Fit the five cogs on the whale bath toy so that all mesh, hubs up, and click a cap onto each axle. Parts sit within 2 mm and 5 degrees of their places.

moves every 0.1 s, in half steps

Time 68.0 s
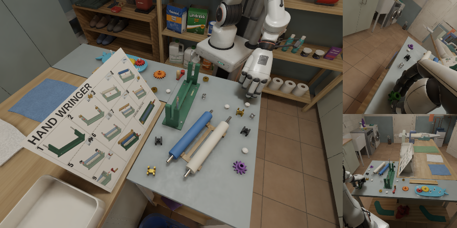C554 R600641387500600500462500408019t521546676i534587678m509586678r486557594l470556584e584509495

Ri500496500m500495500
Rt500504500i500495500m500495500
Rt500499500i499500500m500495500
Rt500501500i500499500m500499500
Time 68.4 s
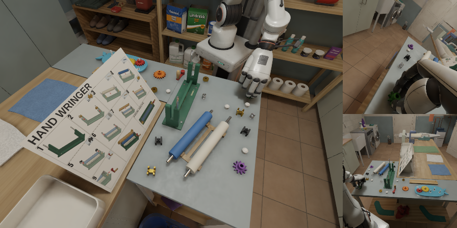C554 R600641387500600500462500408015t521546677i534584678m509580679r486557594l470556584e584509495

Rt501507498i499496499m500498498r500500499l500500499
Rt501514496i499493498m500496497r500500496l500500496
Rl501500496
Rm500495498r500500496l501501496
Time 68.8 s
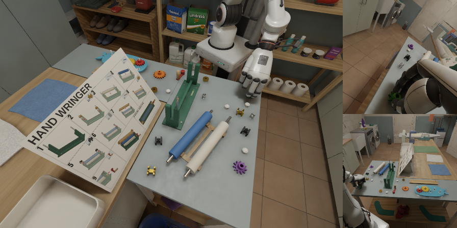C554 R600641387500600500462500408012t521549676i534584678m509580677r486557590l470556581e584509495

R496490501t501512497i499493498r500500496l501501496
R494474503r499500496
R486456506m500495498r499501496l500501497
R473440510m500494498r500501496l500501497
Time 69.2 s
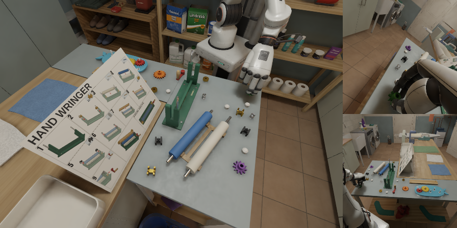C554 R597635388500600500461500408011t522549676i534584678m509580678r486557585l470557577e583509499

R458430517t501513496i498492497r500501496l500501497
R444422523t501514496r500501496l500501497
R432420526501500501500t501516495i498491497m499493497l500501497
R427422529r499502498
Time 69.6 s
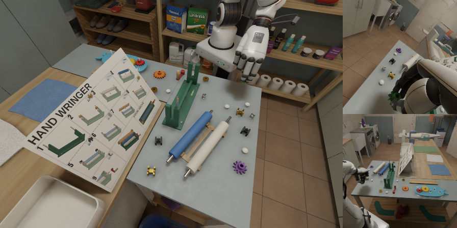C554 R585618392500600500462500408011t521549676i534583678m509580678r486558581l469559573e580511517

R425426530501502501500
R422428530r499502499
R418432532
R415436535
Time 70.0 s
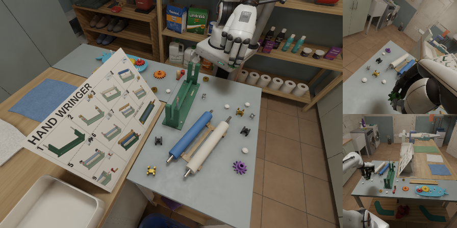C554 R568603399501600499461500408010t521550676i534584678m508579678r485560580l469559572e585515531

R415440537501502501500
R413442537
R411448539503502503500
R408452542
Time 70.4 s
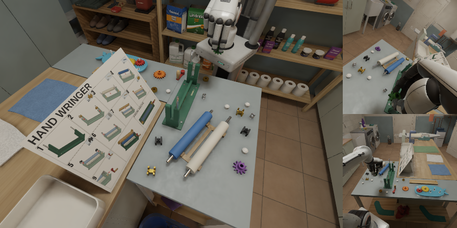C554 R550591407501600499460500408010t521550676i534584678m508579678r485560580l469559572e596518535

R407460543503504503500
R404468546
R403478547
R400486547501504501500
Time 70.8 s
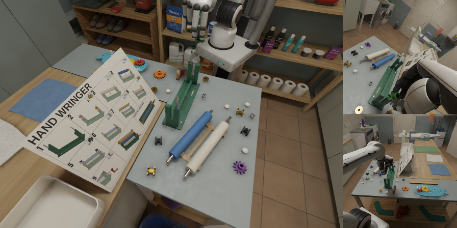C554 R529585417500600499459499409010t521550676i534584678m508579678r485560580l469559572e606517528

R400496547
R400504547503504503500
R398512546
R398520543501504501500
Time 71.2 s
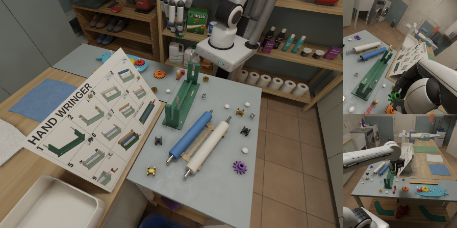C554 R508586427500600499457499410010t521550676i534584678m508579678r485560580l469559572e606513515

R400528542501504501500
R403534539501504501500
R404538537503504503500
R405542536503504503500
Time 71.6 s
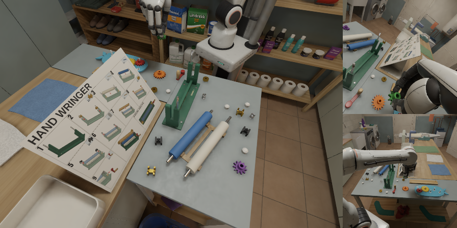C554 R487593435501600500455500411010t521550676i534584678m508579678r485560580l469559572e593510504

R408544536501504501500
R407546537501504501500
R408546536
R408546536500504503500
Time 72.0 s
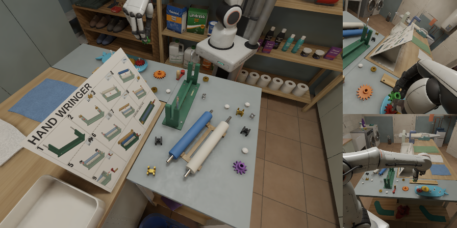C554 R467603443501600500453501412010t521550676i534584678m508579678r485560580l469559572e575509498

R411548536
R411548536i498490496m500494497r500501499
R411550536500502503500
R414550536500504503500
